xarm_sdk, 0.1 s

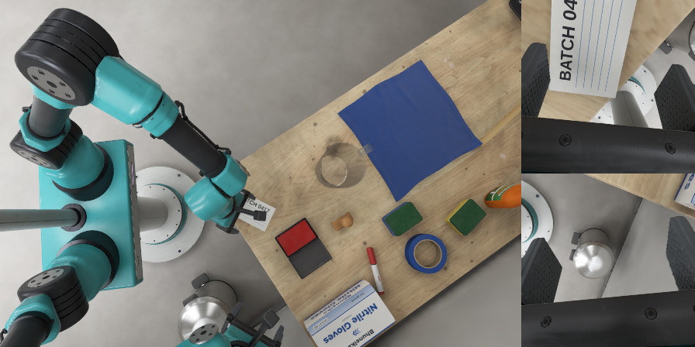R 529 -295 1115, 32 24 -92, 83 -54 15, 94. L 510 -46 953, 33 -22 -92, -55 -84 0, 94. Camera 558 -45 1856, 3 11 -99, 99 -12 1
right.set_servo_cartesian([528.9, -294.9, 1115.2, 171.0, -21.7, 60.1])
right.set_gripper_position(850)
left.set_servo_cartesian([510.5, -45.9, 953.1, 179.9, -23.4, -33.1])
left.set_gripper_position(850)

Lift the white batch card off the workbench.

right.set_servo_cartesian([528.8, -294.9, 1115.3, 171.0, -21.7, 60.1])
left.set_servo_cartesian([525.8, -44.7, 945.1, 179.9, -23.5, -33.1])
left.set_gripper_position(796)
